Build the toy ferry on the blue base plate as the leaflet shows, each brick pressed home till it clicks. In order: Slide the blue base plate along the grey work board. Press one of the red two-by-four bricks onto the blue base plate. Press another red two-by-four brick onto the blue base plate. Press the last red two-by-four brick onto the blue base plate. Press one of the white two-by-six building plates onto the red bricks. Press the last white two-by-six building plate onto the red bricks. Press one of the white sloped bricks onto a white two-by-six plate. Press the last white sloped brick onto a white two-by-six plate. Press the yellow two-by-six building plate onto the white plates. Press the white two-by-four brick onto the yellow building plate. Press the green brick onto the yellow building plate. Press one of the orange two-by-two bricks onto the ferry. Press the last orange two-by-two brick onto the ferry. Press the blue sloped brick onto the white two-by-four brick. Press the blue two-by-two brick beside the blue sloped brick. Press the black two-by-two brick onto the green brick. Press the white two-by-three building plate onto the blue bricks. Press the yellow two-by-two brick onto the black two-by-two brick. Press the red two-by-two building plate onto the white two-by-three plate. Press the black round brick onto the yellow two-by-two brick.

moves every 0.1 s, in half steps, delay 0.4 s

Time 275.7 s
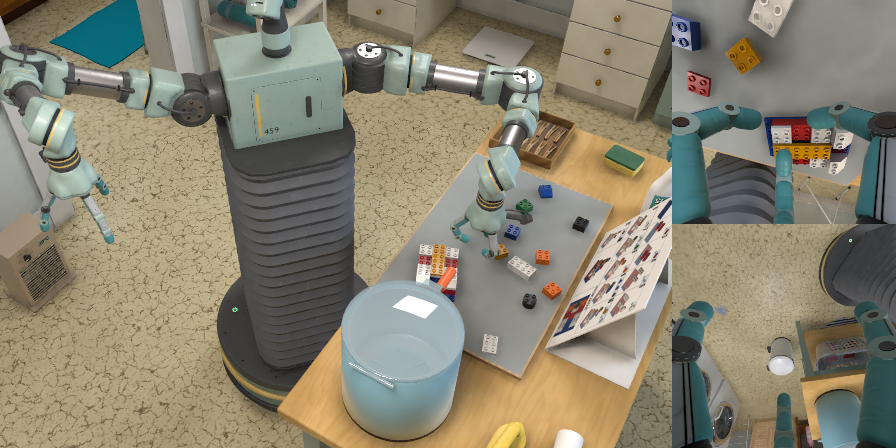C547 R374767515500600500596500527142t500418647i571541647m429541647e338718575 L592828545498600505538505408048t500532633i528484632m473484633e611762611

L551524489496482495500
L527514496
L509504501498496499500
hold
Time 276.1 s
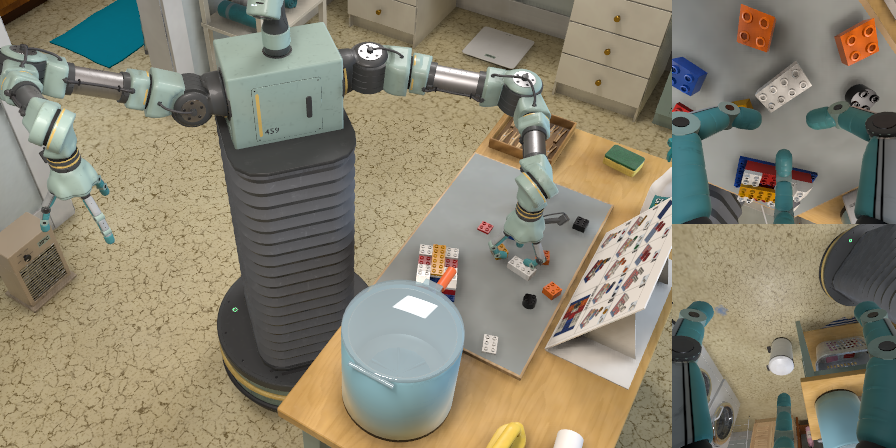C547 R374767515500600500596500527142t500418647i571541647m429541647e338718575 L613834541499600501565502424048t500532633i528484632m473484633e611765610

hold
hold
hold
hold
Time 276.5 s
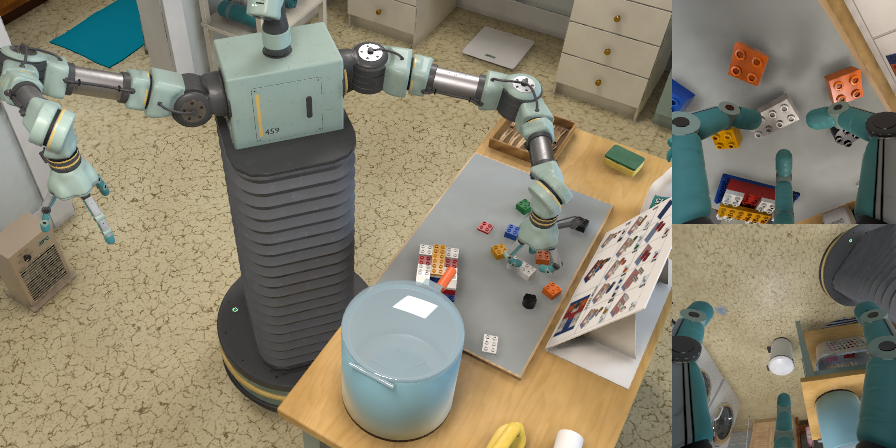C547 R374767515500600500596500527142t500418647i571541647m429541647e338718575 L618837540500600500569500428048t500532633i528484632m473484633e611766609

L499512502
L501528503
L501540503500498500500
L501542503
L499534502
L499522502
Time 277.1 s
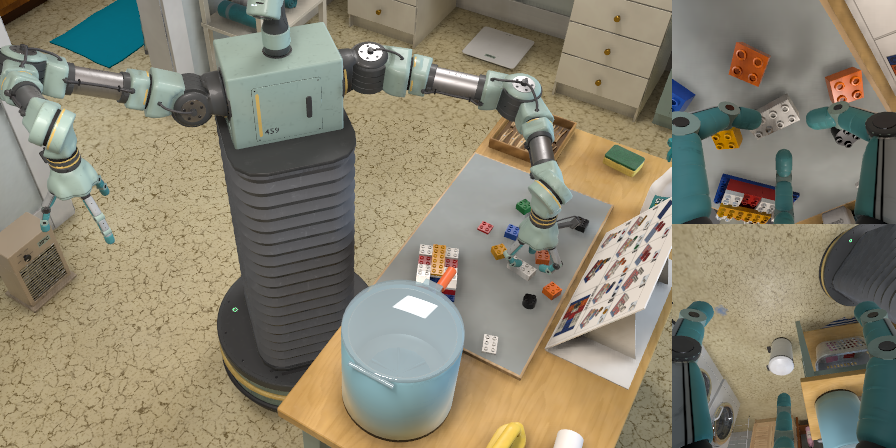C547 R374767515500600500596500527142t500418647i571541647m429541647e338718575 L618838540500600500570500428048t500532633i528484632m473484633e611767609

L499510502
hold
hold
hold
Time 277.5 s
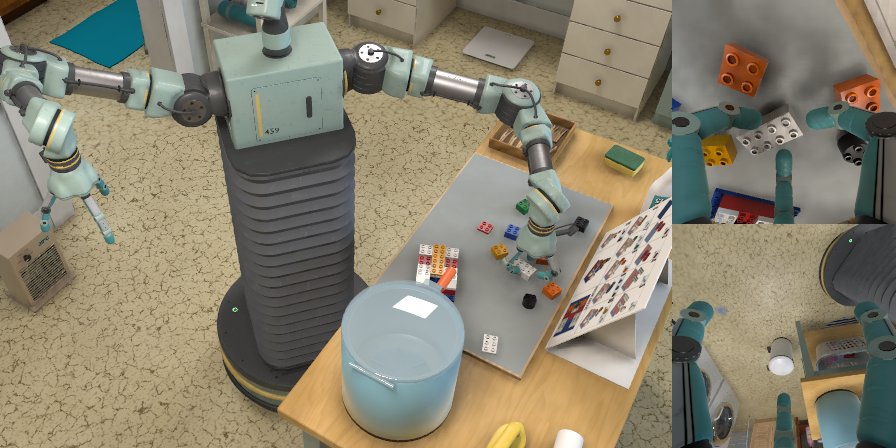C547 R374767515500600500596500527142t500418647i571541647m429541647e338718575 L618845540500600500570500429048t500532633i528484632m473484633e610769608

Lt500497500i496502500m504502500
Lm504503500
Li496502500m504503500
Lt500498500i496502500m504503500
Lt500494500i496502500m505502500
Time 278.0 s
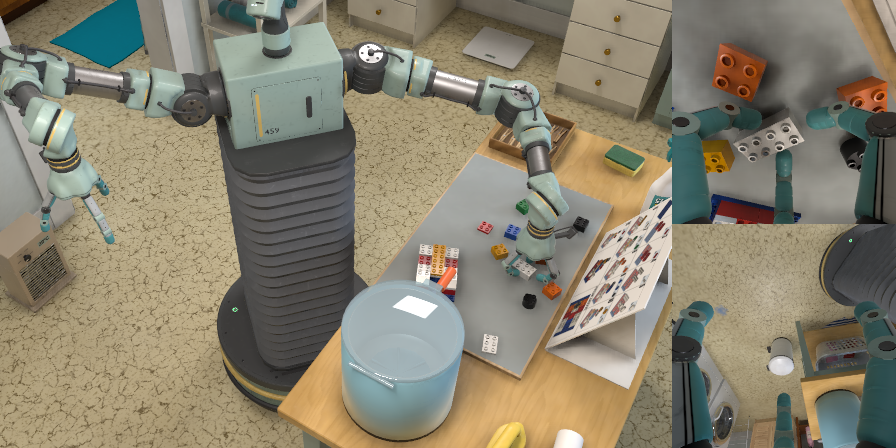C547 R374767515500600500596500527142t500418647i571541647m429541647e338718575 L618846540500600500570500429047t500531633i527484632m473484633e610770608

Lt500494500i496502500m505502500
Li501500500m500500499
Lt500497499i501500499m500499499
Lt500497499i500499499
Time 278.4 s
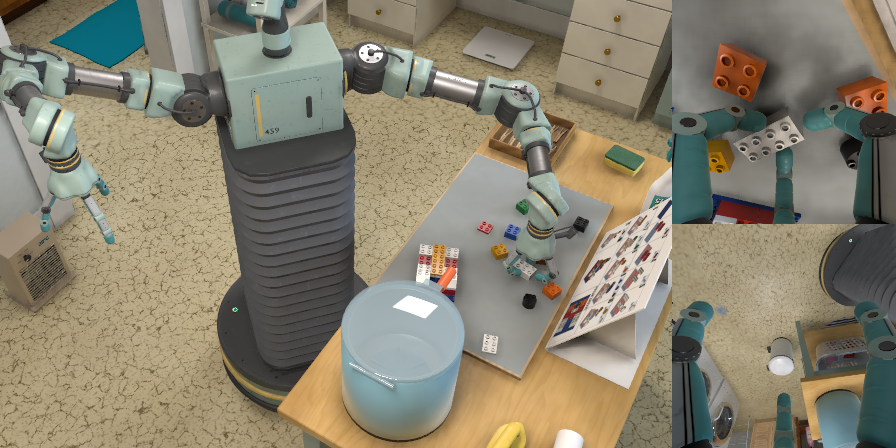C547 R374767515500600500596500527142t500418647i571541647m429541647e338718575 L618846540500600500570500429037t500527633i523487633m477488633e610770608

Lt500497500
Lt500497500
Lt500502500
Lt500500498i496503498m505503498
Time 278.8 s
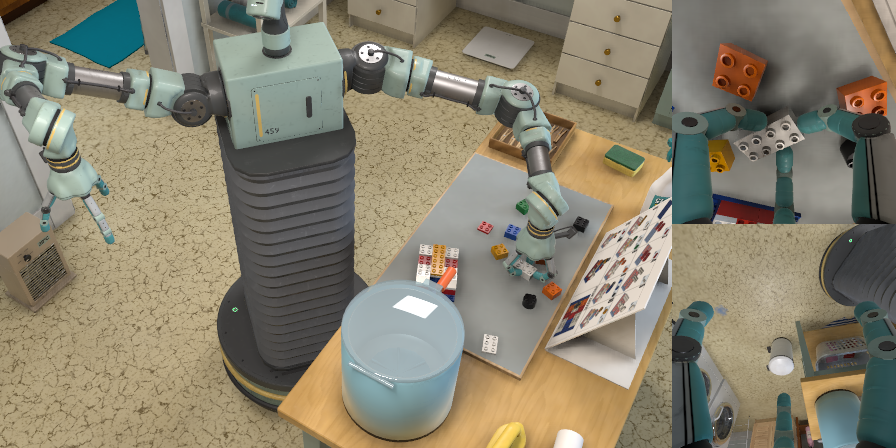C547 R374767515500600500596500527142t500418647i571541647m429541647e338718575 L618846540500600500570500429034t500522633i524487633m478487633e610770608

Lt500497497i492505496m508505496
Lt500494497i491506495m510506495
hold
Li491504496m509504495
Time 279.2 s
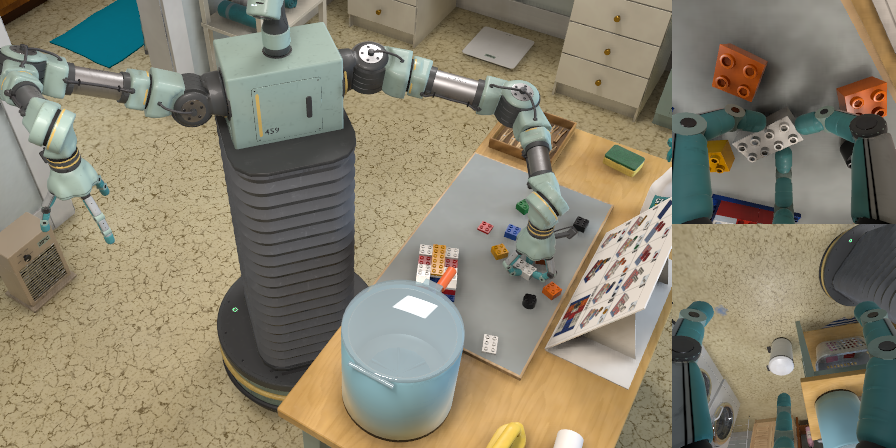C547 R374767515500600500596500527142t500418647i571541647m429541647e338718575 L618846540500600500570500429034t500521633i523486632m477487633e610770608

L492486502500504500500t500496498
L476466500500512500500i490503495m509503495
L445446499500528500500
L409436498500546500500
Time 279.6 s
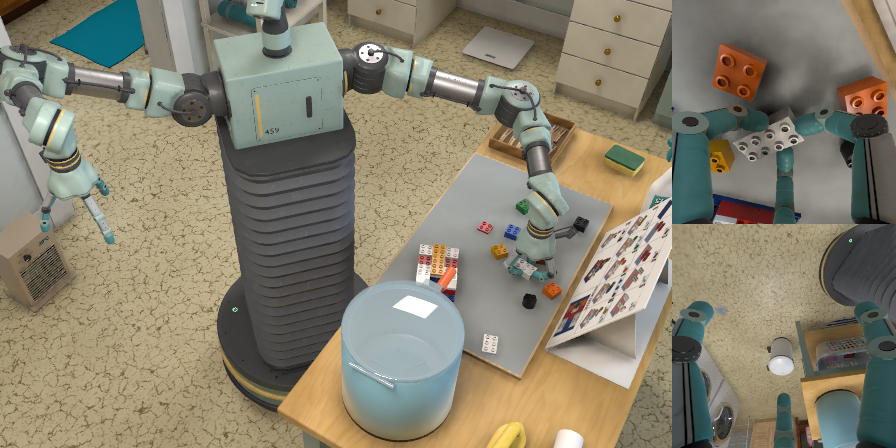C547 R374767515500600500596500527142t500418647i571541647m429541647e338718575 L618846540500600500570500429030t500520631i523489632m479489632e610770608

L377438499502562501500
L361446497503572502500m510502495e496470473
L352458496503578502500t500498499
L351466495503582502500
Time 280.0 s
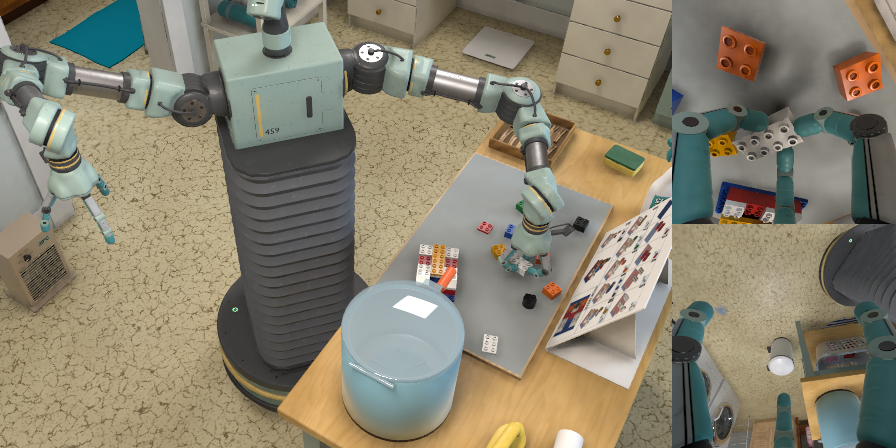C547 R374767515500600500596500527142t500418647i571541647m429541647e338718575 L610839539500600500560500420030t500519631i523488632m479489632e611767609

L352476496504576501500
L360484496502568501500
L380498498502552501500i489503495
L411510500502536501500
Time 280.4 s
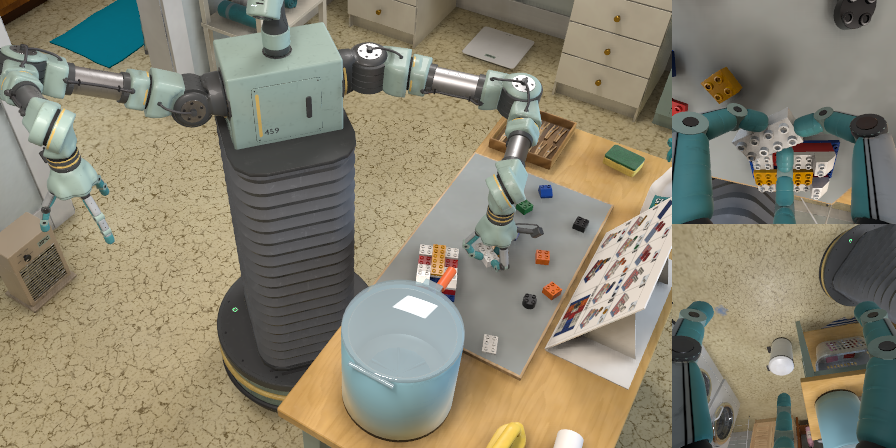C547 R374767515500600500596500527142t500418647i571541647m429541647e338718575 L586832539500600502520502402030t500519631i523488632m479489632e610763604

L444516500502522501500
Lm510501496
hold
hold
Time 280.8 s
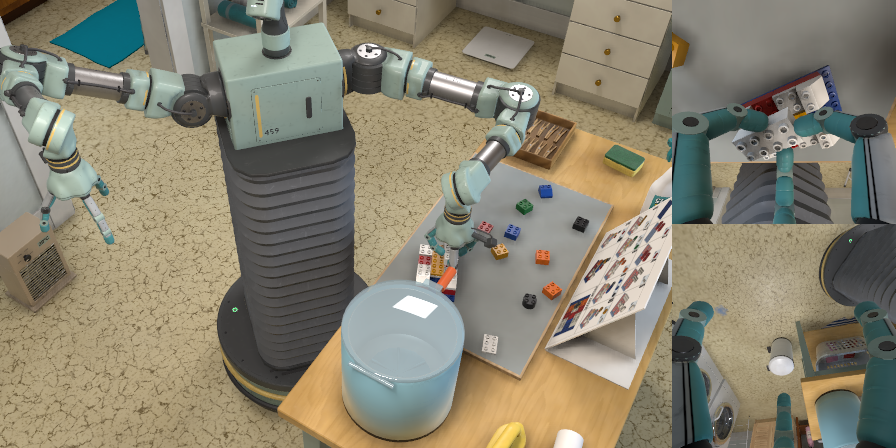C547 R373767515500600500596500527142t500418647i571541647m429541647e338718575 L567830538501600503488503401030t500519631i523488632m479489632e607762595

Li489503494
hold
hold
L500502500501498498500
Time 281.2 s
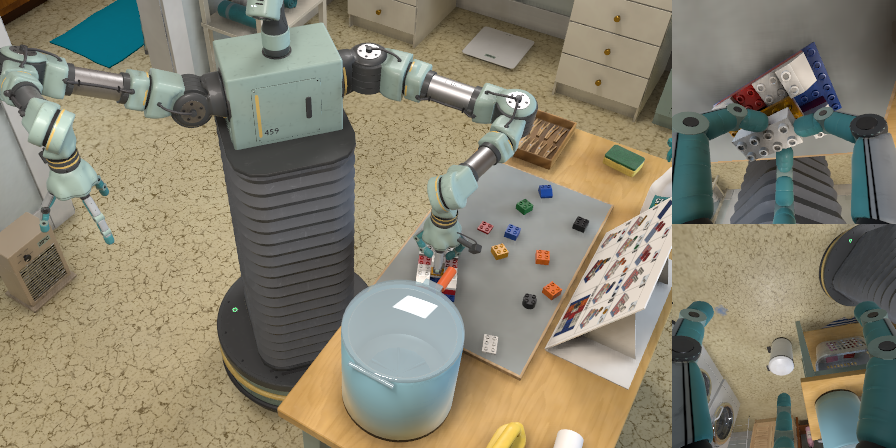C547 R374767515500600500596500527142t500418647i571541647m429541647e338718576 L562832538501600503481503402030t500519631i523488632m479489632e605763591

L498504499503496495500t500499500
L498510499m510502495
L500512500i488503494
L502514501
L500512500
L500508500500500500500
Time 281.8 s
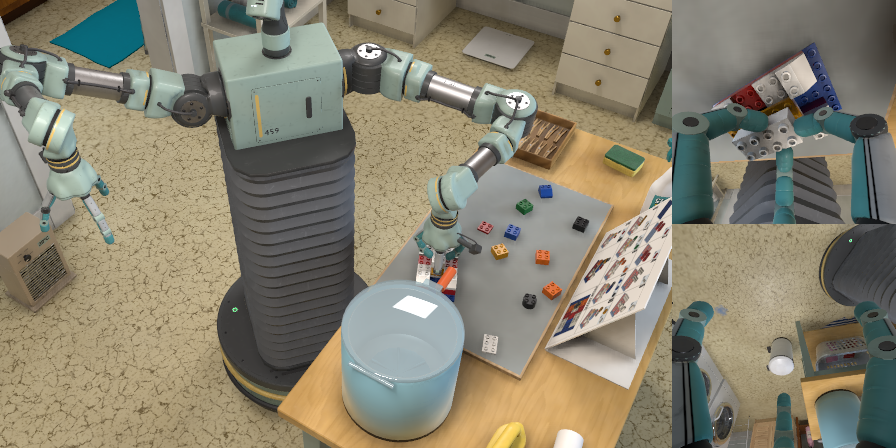C547 R374767515500600500596500527142t500418647i571541647m429541647e338718576 L561833538502600504482505402030t500519631i523488632m479489632e604764589

L499504497m511501495
L498502499
L498500499i489502494m510501495
hold
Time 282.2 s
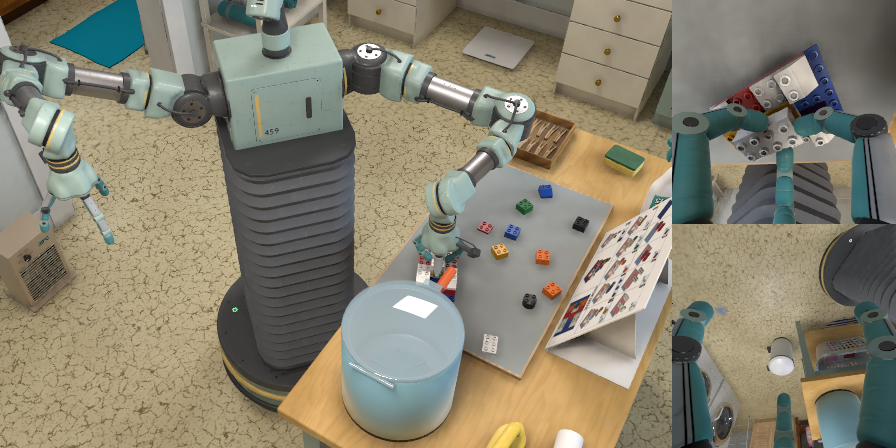C547 R373767515500600500596500527142t500418647i571541647m429541647e338718576 L561835537503600505483505402030t500519631i523488632m479489632e604765589

L500500500m511501495
L503500499i488502494
L503500502
Lm510501495
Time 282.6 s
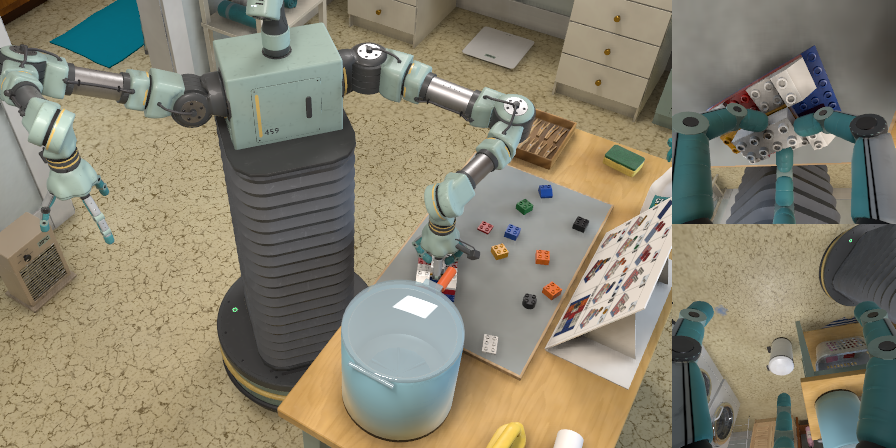C547 R374767515500600500596500527142t500418647i571541647m429541647e338718575 L561836537503600505483506402030t500519631i523488632m479488632e603765588

L502500504
hold
L501502503
L501506503
L501510503t500500501
hold
Lm511501496
hold
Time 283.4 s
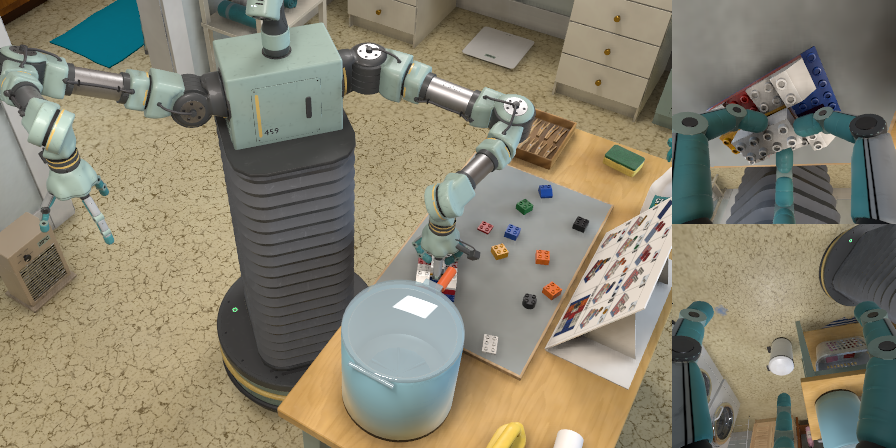C547 R373767515500600500596500527142t500418647i571541647m429541647e338718575 L561836537503600505483506402030t500519631i523487632m478488632e603765588

Lt500500499
Li488502495
L501506503
L501504503i494501498m506500498
L501500503t500500501i499500500m501500500
L501490503t500501501i501499500m499499500
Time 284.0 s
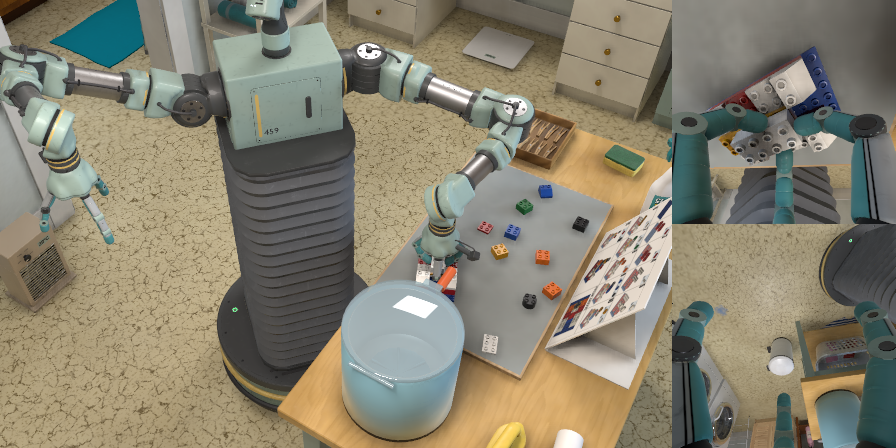C547 R373767515500600500596500527142t500418647i571541647m429541647e338718575 L561837537503600505483506402031t500519631i523488631m478488631e603766588

L501478503t500503501i503498500m497499500
L501464506t500505500i504498501m496498500
L503454517497500501500t500508500i504498502m496497500
L508460542494500501500t500507500i501499501m498498501
L516478576492500504500t500505500
L517496582491500506500t500503501
L513506560
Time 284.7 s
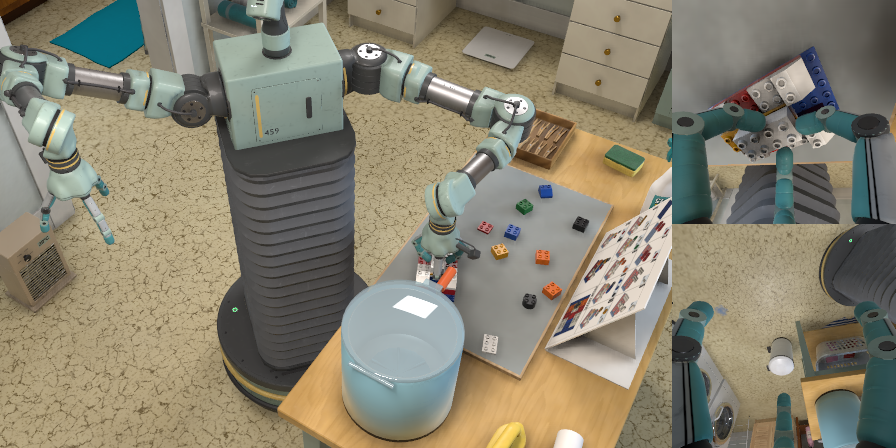C547 R374767515500600500596500527142t500418647i571541647m429541647e338718576 L561835537503600505483506402036t500522632i525486631m476487631e603764588

L506510526
L502514504
L499522497
L498530499
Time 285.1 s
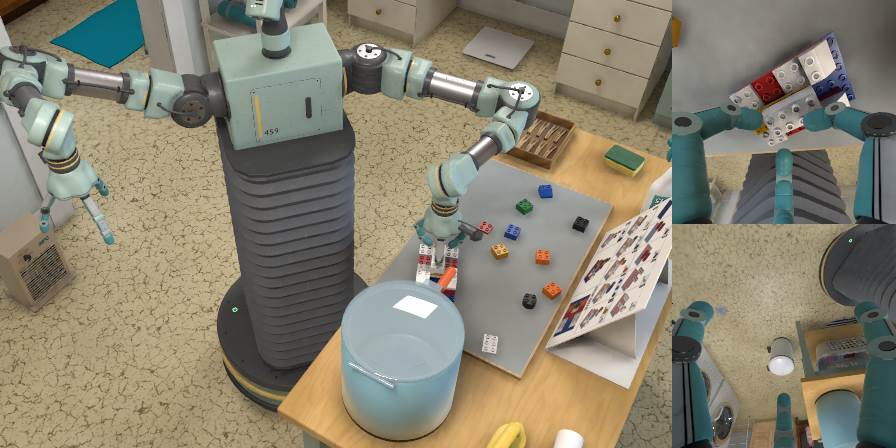C547 R373767515500600500596500527142t500418647i571541647m429541647e338718576 L563830547501600501483501401044t500529632i527485632m474485632e609763602

L498538499
L499550502t500502502
L498552503t500504504
L501544506t500505506
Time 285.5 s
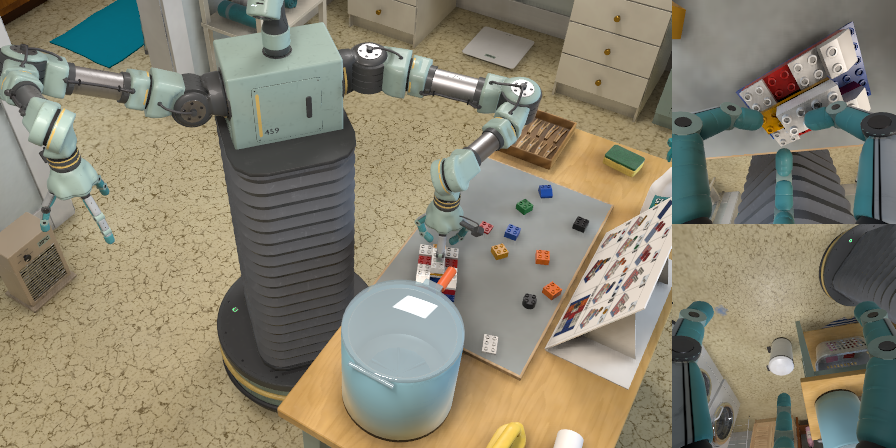C547 R374767515500600500596500527142t500418647i571541647m429541647e338718575 L564833549500600500483500401044t500530633i526485632m474485632e609764602

Lt500508509
Lt500509511
Lt500510512
Lt500512513
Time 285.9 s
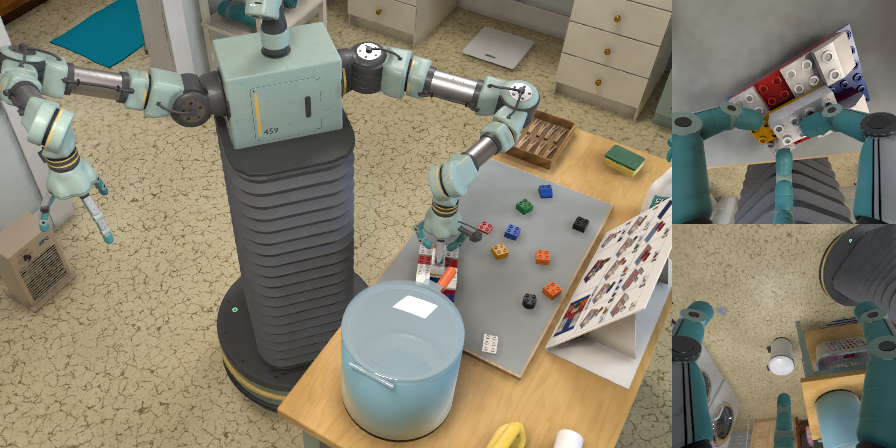C547 R373767515500600500596500527142t500418647i571541647m429541647e338718575 L563836547500600496483496402041t500524625i526485632m474485632e609766602

L504528512t500516514i501499500m498499500
L504490515t500518515
L505450518t500519514
L504432512t500518512
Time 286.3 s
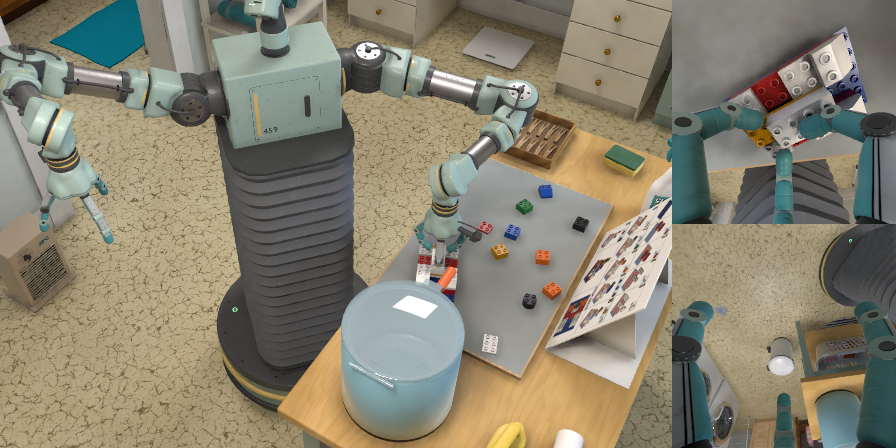C547 R373767515500600500596500527142t500418647i571541647m429541647e339718575 L563836547500600494483494402040t500524625i526485632m474485632e609767602

L504430505
L520452521503502499500t500495497
L544474542501504498500t500489493
L580496567500508500500
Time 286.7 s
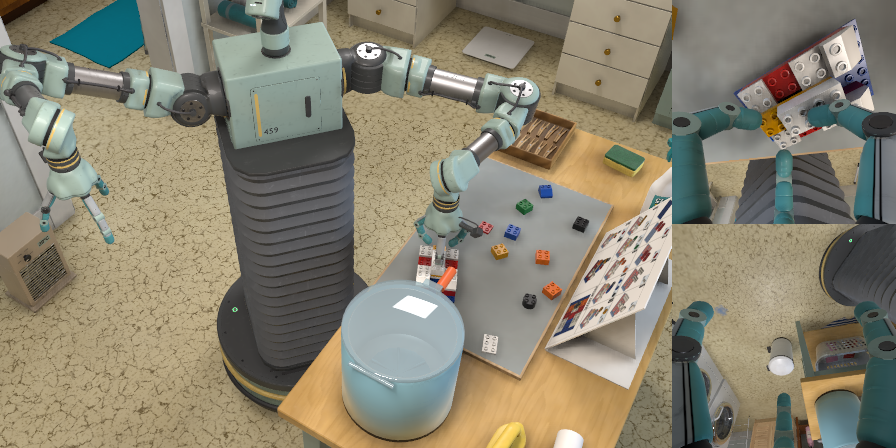C547 R374767515500600500596500527142t500418647i571541647m429541647e339718575 L564832549500600498483498402052t500538638i527484632m472484632e609765603

L607508585500512500500t500495496
L625518597502516501500t500498498
L628520600501518498500
L627522601501520498500
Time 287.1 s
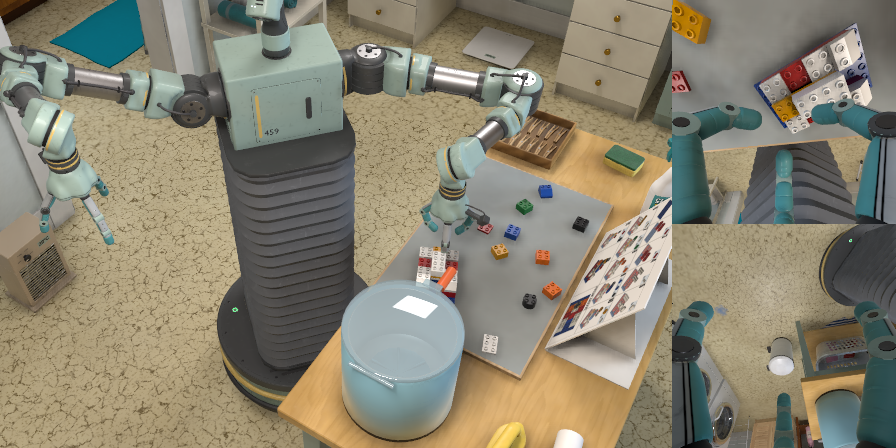C547 R373767515500600500596500527142t500418647i571541647m429541647e338718576 L568825552500600499482500402050t500535635i527484632m472484632e610760607

L625522600500520500500
L625524600500520500500
L624524599500518500500
L619526596501516498500
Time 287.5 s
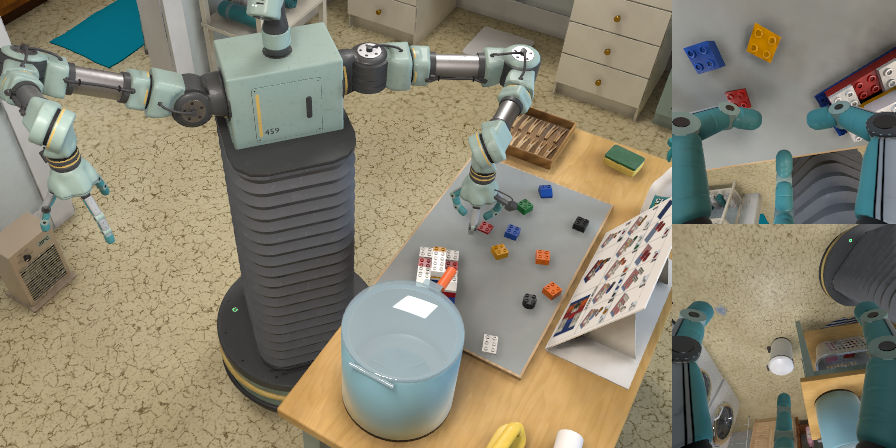C547 R374767515500600500596500527142t500418647i571541647m429541647e338718575 L591828570500600500471500404048t500532632i527484632m472484632e613759636

L610526587501514498500
L587524571501510498500
L563520553498508499500
Re499500497 L535512531498504499500e494504515
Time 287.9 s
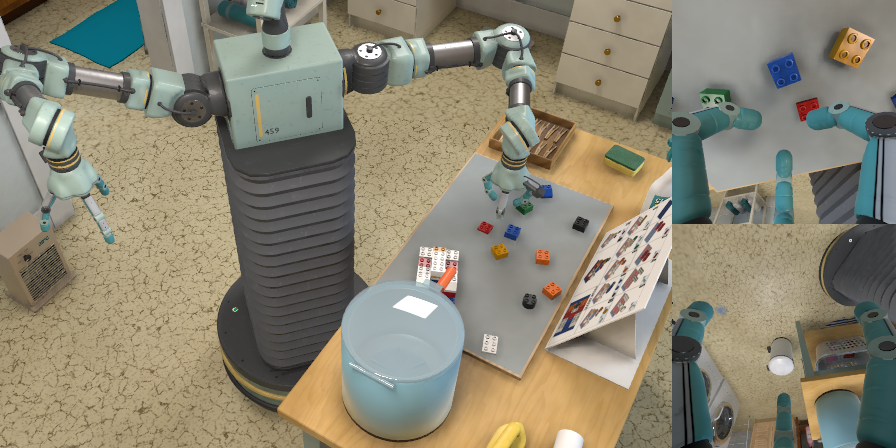C547 R374767515500600500596500527142t500418647i571541647m429541647e338718575 L612833586499600500461500408048t500532632i527484632m472484632e610758655

L516506516
hold
hold
hold
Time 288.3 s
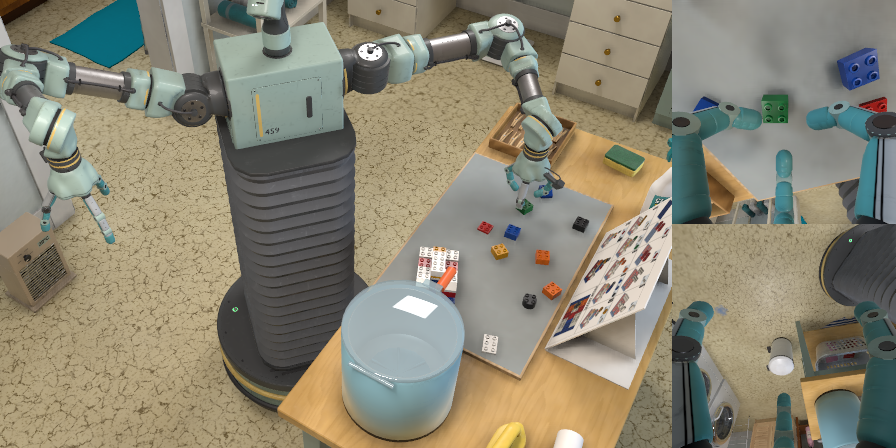C547 R374767515500600500596500527142t500418647i571541647m429541647e339718575 L625837595500600500457500410048t500532632i527484632m472484632e608757660

hold
hold
hold
L497496501
hold
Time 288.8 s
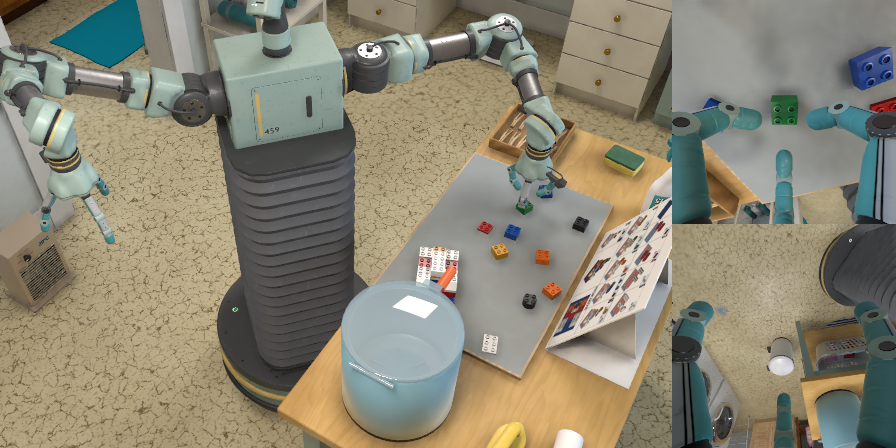C547 R374767515500600500596500527142t500418647i571541647m429541647e338718575 L626837596500600500456500410048t500532632i527484632m472484632e607758662

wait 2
L499514502
L499528502
L499542502
L499542502
L498534503
L501522503
